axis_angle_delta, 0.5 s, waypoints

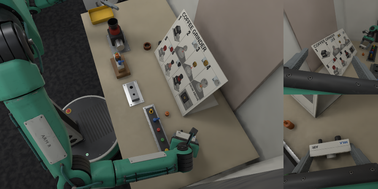R 465 -571 19, 44 38 -81, 67 -74 1, 87. L 525 71 327, 44 -90 -7, -85 -39 -36, 110. Base. Camera 231 -695 944, 17 41 -90, 87 -50 -6

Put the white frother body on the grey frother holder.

right position: -0.2 0.7 2.0; rotation: -0.59 -0.53 0.61 3.2; gripper: 7.8
left position: 0.0 0.0 0.1; rotation: -0.99 -0.14 -0.06 0.1
base: 0.0 0.0 0.0
